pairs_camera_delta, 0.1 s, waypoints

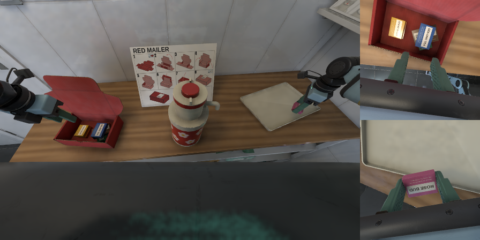R 573 -65 584, 2 54 84, 62 -66 41, 53. L -404 -4 422, 1 35 94, 100 -1 0, 40. Base. Head 0 57. Camera 556, 0 -54 -84

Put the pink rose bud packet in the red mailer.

R: position x=-56 y=+53 z=-57 rotation rx=+0.1 ry=+14.3 rz=+23.2 grip=-5 | L: position x=+1 y=+0 z=+0 rotation rx=+0.6 ry=+0.0 rz=+0.4 | base forward=+0 left=+0 turn_left=+0.0 | head pan=-0.5 tilt=-0.2
